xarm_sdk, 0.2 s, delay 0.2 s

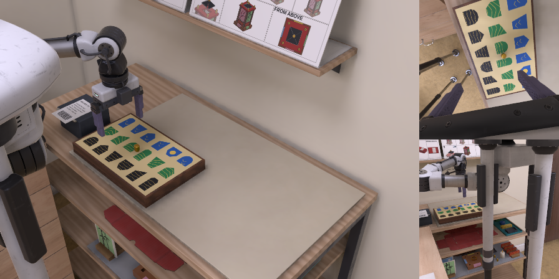R 571 27 982, 0 0 -100, 97 -25 1, 110. Base. Camera -192 -720 1722, 68 42 -61, 53 -85 1
arm.set_servo_cartesian([571.2, 26.8, 982.0, 179.7, 0.2, 75.3])
arm.set_gripper_position(848)
base.move(0.0, 0.0, 0.0)

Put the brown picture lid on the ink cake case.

arm.set_servo_cartesian([567.4, 26.7, 986.1, 180.0, 0.3, 75.3])
base.move(-0.2, 0.0, 0.0)
